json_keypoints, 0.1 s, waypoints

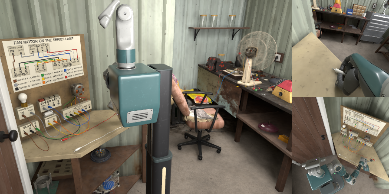R -126 -589 796, -19 -41 -89, -90 43 0, 1, tips 18 34 106, 19 57 108, 7 43 68, -10 40 60, -21 40 54. Base. Camera 248 788 1520, -31 -88 -35, -94 34 0
{"arm": {"points": [-103.0, -540.0, 903.4, -116.1, -593.2, 796.1, -134.9, -584.3, 796.0], "thumb": [17.6, 34.3, 105.7], "index": [19.0, 56.7, 107.7], "middle": [6.6, 43.4, 67.7], "ring": [-9.9, 40.4, 60.2], "little": [-21.2, 39.9, 54.4]}, "base": [0.0, 0.0, 0.000]}

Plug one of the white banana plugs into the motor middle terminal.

{"arm": {"points": [-102.7, -541.8, 907.3, -115.8, -593.6, 799.3, -134.4, -584.7, 799.3], "thumb": [18.2, 37.1, 104.2], "index": [19.8, 50.6, 104.0], "middle": [6.6, 43.4, 64.7], "ring": [-9.9, 41.4, 57.3], "little": [-21.2, 40.9, 52.4]}, "base": [0.1, -0.1, 0.000]}
